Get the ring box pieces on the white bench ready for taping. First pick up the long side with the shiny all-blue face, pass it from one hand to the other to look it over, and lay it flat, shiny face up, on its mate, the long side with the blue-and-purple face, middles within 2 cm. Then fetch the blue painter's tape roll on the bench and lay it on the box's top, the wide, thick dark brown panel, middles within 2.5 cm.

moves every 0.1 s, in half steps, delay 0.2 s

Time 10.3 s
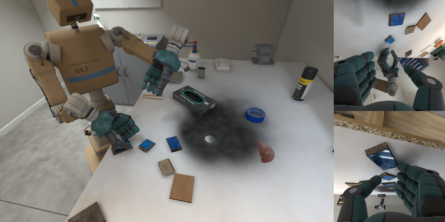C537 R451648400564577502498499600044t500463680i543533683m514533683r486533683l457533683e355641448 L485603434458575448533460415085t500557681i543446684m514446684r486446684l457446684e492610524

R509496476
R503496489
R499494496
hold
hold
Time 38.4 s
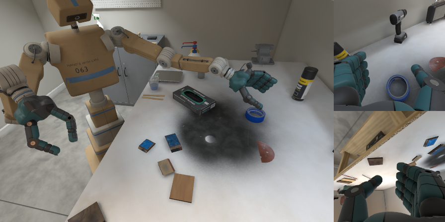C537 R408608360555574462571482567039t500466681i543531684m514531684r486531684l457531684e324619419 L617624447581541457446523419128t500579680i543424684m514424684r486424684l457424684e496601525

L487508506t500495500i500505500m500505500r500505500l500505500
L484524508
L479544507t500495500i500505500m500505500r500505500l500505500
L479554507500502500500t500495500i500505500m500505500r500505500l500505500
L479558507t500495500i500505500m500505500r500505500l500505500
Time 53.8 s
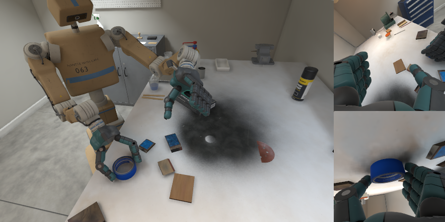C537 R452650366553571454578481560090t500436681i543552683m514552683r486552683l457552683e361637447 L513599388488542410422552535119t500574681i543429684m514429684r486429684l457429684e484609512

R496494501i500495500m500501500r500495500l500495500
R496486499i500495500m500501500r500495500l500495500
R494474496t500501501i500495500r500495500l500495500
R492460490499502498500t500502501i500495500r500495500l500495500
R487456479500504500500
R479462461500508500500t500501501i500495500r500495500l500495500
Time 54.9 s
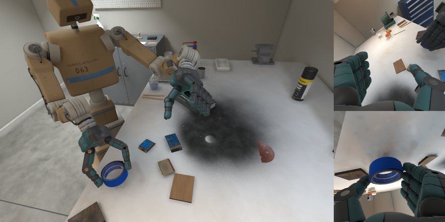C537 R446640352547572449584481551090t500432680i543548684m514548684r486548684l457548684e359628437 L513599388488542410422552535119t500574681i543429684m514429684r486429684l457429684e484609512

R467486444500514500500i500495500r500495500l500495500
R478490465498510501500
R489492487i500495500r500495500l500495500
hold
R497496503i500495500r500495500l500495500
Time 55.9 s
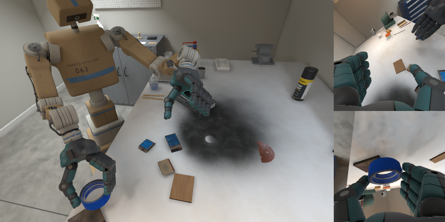C537 R436637332538571441591481537089t500431680i543546683m514546683r486546683l457546683e357619429 L513599388487542410422552535119t500574681i543429684m514429684r486429684l457429684e484609512

R499496504i500494499m500494499r500494499l500494499
hold
hold
R489500487503500501500
R479506469507500502500
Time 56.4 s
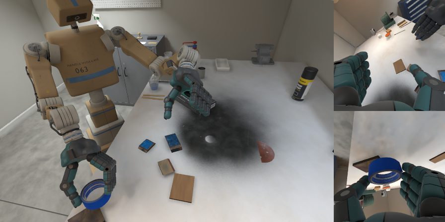C537 R437637333538571441591481537087t500432680i543545683m514546683r486545683l457545683e357619429 L513599388488542410422552535119t500574681i543429684m514429684r486429684l457429684e484609512

R469512451511500503500
R465516446512500504500
R467514456509500503500m500494500
R472514473507500502500i500494500
R479514488504500501500r500494500l500494500
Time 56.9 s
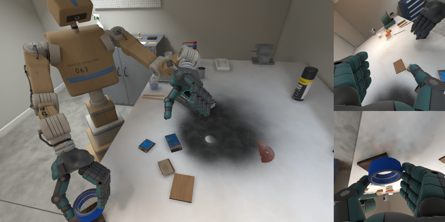C537 R432641323536577447592481535087t500432680i543545683m514545683r486545683l457545683e357607423 L513599388488542410422552535119t500574681i543429684m514429684r486429684l457429684e484609512

R485516501
R489512506t500516500
R490508508
Ri500493499m500493499r500493499l500493499
hold
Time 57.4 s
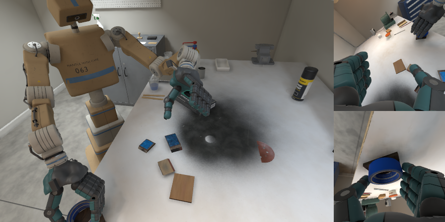C537 R429647317535579450592481535087t500433680i543545684m514545684r486545684l457545684e358598421 L513599388488542410422552535119t500574681i543429684m514429684r486429684l457429684e484609512

Rt500516500
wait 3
Rt500513501i500496500m500496500r500496500l500496500
Rt500503501i500510501m500510501r500510501l500510501
Rt500491501i500524501m500520500r500524501l500524501
Rt500487500i500527499m500525500r500527499l500527499
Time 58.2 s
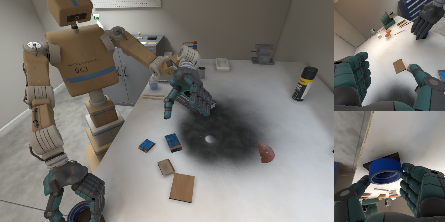C537 R429647317535579450592481535086t500433680i543545684m514545684r486545684l457545684e358598421 L513599388488542410422552535119t500574681i543429684m514429684r486429684l457429684e484609512

Rt500486500i500522499m500523499r500522499l500522499
Rm500513499
Rt500495499
Rt500498500
hold
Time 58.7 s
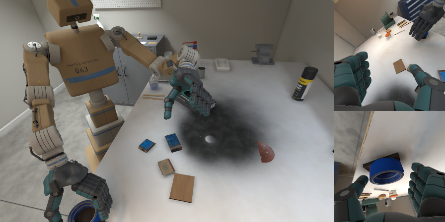C537 R429647317535579450592481535126t500422681i543574684m514574684r486574684l457574684e358598421 L513599388488542410422552535119t500574681i543429684m514429684r486429684l457429684e484609512

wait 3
R493490511
R492484513
R490474516
R489464516
R485454520
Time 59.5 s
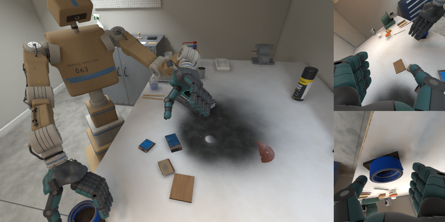C537 R428645317535579450592481535130t500420681i543576684m514576684r486576684l457576684e358598421 L513599388487542410422552535119t500574681i543429684m514429684r486429684l457429684e484609512

R480452528
R473448538
R463444552
R456440563500500500500
R451440569
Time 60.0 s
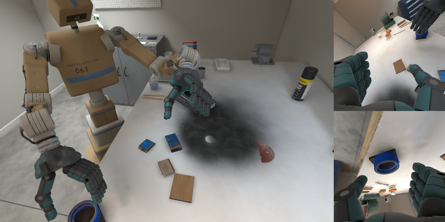C537 R424633324536578449592481535130t500420681i543576684m514576684r486576684l457576684e352607421 L513599388487543410422551535119t500574681i543429684m514429684r486429684l457429684e484609512

R457448562
R469462546
R482476527
R493488511
hold
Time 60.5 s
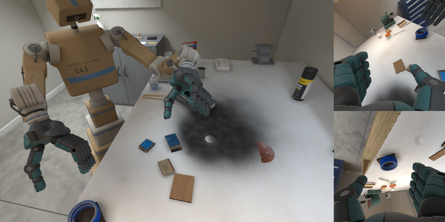C537 R413620339536578448592481535130t500420681i543576684m514576684r486576684l457576684e342617422 L513599388487543410422552535119t500574681i543429684m514429684r486429684l457429684e484609512

hold
hold
hold
hold
hold
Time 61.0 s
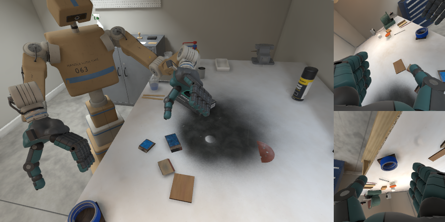C537 R413620340536579449592481535130t500420681i543576684m514576684r486576684l457576684e342617421 L513599388487542410422552535119t500574681i543429684m514429684r486429684l457429684e484609512

hold
hold
hold
hold
hold
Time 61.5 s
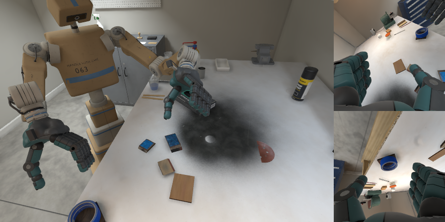C537 R413620340535579449592481535130t500420681i543576684m514576684r486576684l457576684e342617421 L513599388488543410422552535119t500574681i543429684m514429684r486429684l457429684e484609512

done
